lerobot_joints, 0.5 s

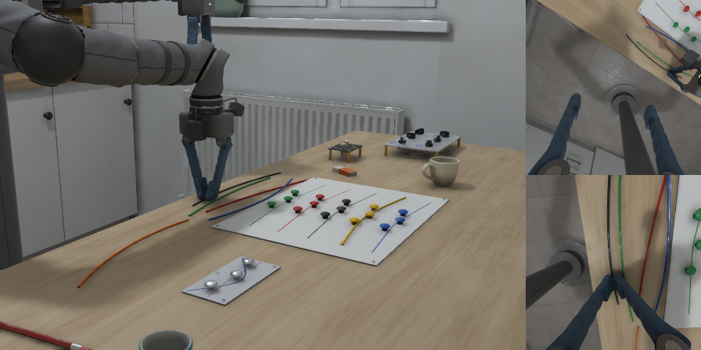R joints 72 17 -90 86 105 -101 27, 522 -20 812, 0 0 -100, 96 -27 0, 0. L joints 92 52 -81 119 138 -122 110, 441 216 1033, 0 0 -100, 0 -100 0, 124. Camera 845 -1128 1165, -18 95 -26, 98 19 1
{"right_j1.pos": 72.2, "right_j2.pos": 17.3, "right_j3.pos": -89.9, "right_j4.pos": 86.4, "right_j5.pos": 104.6, "right_j6.pos": -100.7, "right_j7.pos": 26.8, "right_grip.pos": 0, "left_j1.pos": 92.3, "left_j2.pos": 51.8, "left_j3.pos": -81.4, "left_j4.pos": 119.4, "left_j5.pos": 138.3, "left_j6.pos": -121.7, "left_j7.pos": 110.1, "left_grip.pos": 100}

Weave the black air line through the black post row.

{"right_j1.pos": 80.5, "right_j2.pos": 17.0, "right_j3.pos": -89.7, "right_j4.pos": 88.6, "right_j5.pos": 114.5, "right_j6.pos": -105.5, "right_j7.pos": 36.6, "right_grip.pos": 0, "left_j1.pos": 92.3, "left_j2.pos": 51.8, "left_j3.pos": -81.4, "left_j4.pos": 119.4, "left_j5.pos": 138.3, "left_j6.pos": -121.7, "left_j7.pos": 110.1, "left_grip.pos": 100}
